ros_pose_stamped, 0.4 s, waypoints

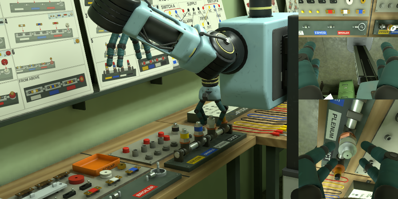R 364 -252 93, 2 -8 -100, 95 31 0, 44, tips 18 -30 131, 19 30 131, -19 29 131, -19 -29 131. L 359 202 388, 0 0 -100, 0 -100 0, 112, tips 19 66 131, 19 -66 131, -19 -66 131, -19 66 131. Base. Camera -544 1279 597, 60 -77 -23, -79 -60 -5
right_pose: {position: {x: 0.3639, y: -0.2521, z: 0.0926}, orientation: {x: 0.589, y: 0.807, z: -0.025, w: 0.032}}
right_gripper: {position: 0.0439}
right_thumb: {thumb_x: 0.0183, thumb_y: -0.0301, thumb_z: 0.1309}
right_index: {index_x: 0.0186, index_y: 0.0300, index_z: 0.1312}
right_middle: {middle_x: -0.0186, middle_y: 0.0295, middle_z: 0.1308}
right_ring: {ring_x: -0.0186, ring_y: -0.0293, ring_z: 0.1310}
left_pose: {position: {x: 0.3589, y: 0.2019, z: 0.3884}, orientation: {x: 1.000, y: 0.001, z: -0.001, w: 0.000}}
left_gripper: {position: 0.1117}
left_thumb: {thumb_x: 0.0186, thumb_y: 0.0661, thumb_z: 0.1310}
left_index: {index_x: 0.0186, index_y: -0.0661, index_z: 0.1310}
left_middle: {middle_x: -0.0186, middle_y: -0.0661, middle_z: 0.1310}
left_ring: {ring_x: -0.0186, ring_y: 0.0662, ring_z: 0.1310}
base: {forward: 0.0000, left: 0.0000, turn_left: 0.000}

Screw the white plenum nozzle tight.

right_pose: {position: {x: 0.3759, y: -0.2398, z: 0.0876}, orientation: {x: 0.106, y: 0.994, z: -0.005, w: 0.041}}
right_gripper: {position: 0.0442}
right_thumb: {thumb_x: 0.0182, thumb_y: -0.0309, thumb_z: 0.1306}
right_index: {index_x: 0.0186, index_y: 0.0301, index_z: 0.1305}
right_middle: {middle_x: -0.0186, middle_y: 0.0297, middle_z: 0.1308}
right_ring: {ring_x: -0.0186, ring_y: -0.0290, ring_z: 0.1311}
left_pose: {position: {x: 0.3588, y: 0.2019, z: 0.3884}, orientation: {x: 1.000, y: 0.001, z: 0.000, w: 0.000}}
